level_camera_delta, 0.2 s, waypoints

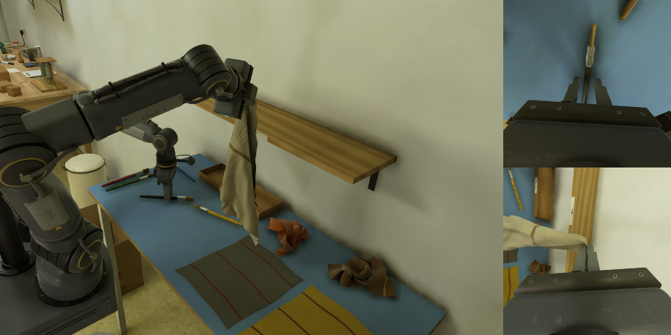R 10 268 815, 35 47 81, 19 -88 43, 2. L -265 761 1154, 0 100 -1, -3 -1 -100, 29. Base. Camera 784, 3 48 88, 100 -6 0

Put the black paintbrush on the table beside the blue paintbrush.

R500500500500500500498 L500509500500500500500
